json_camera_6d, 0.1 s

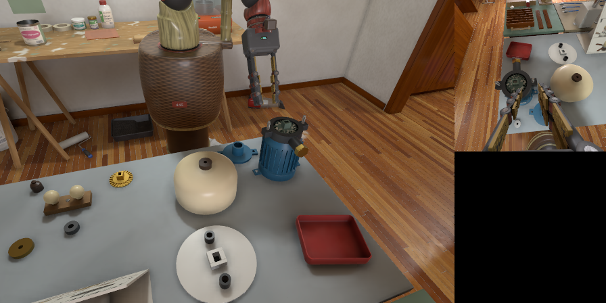R 109 -152 728, 13 99 11, -96 15 -23, 38. Base. Camera 583, 3 -76 -64
{"arm": {"position": [0.109, -0.152, 0.728], "rotation": [0.244, 0.075, -0.967, -0.962, 0.148, -0.231], "gripper": 0.038}, "base": [0.000, 0.000, 0.000]}

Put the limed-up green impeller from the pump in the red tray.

{"arm": {"position": [0.154, -0.135, 0.713], "rotation": [0.289, 0.079, -0.954, -0.944, 0.191, -0.270], "gripper": 0.038}, "base": [0.000, 0.000, 0.000]}
